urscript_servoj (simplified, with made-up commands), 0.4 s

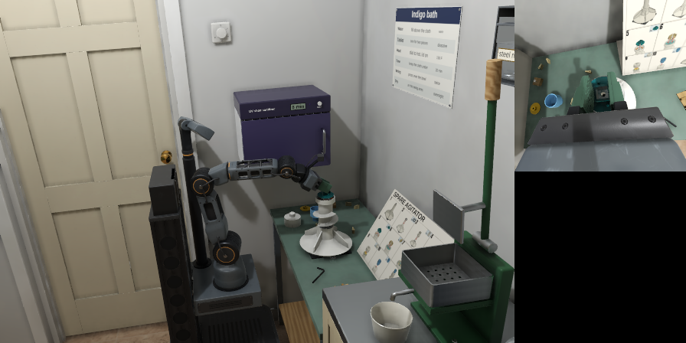R joints 13 -19 107 16 37 160, 477 -60 275, 84 -1 -54, -1 -100 1, 25. Torso joints 176. Base. Camera 8 -1577 963, 12 93 -36, 99 -15 -6
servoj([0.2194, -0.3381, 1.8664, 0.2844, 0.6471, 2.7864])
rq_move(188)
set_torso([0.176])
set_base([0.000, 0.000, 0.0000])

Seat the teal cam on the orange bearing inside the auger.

servoj([0.2189, -0.3457, 1.9254, 0.3050, 0.5970, 2.7613])
rq_move(215)
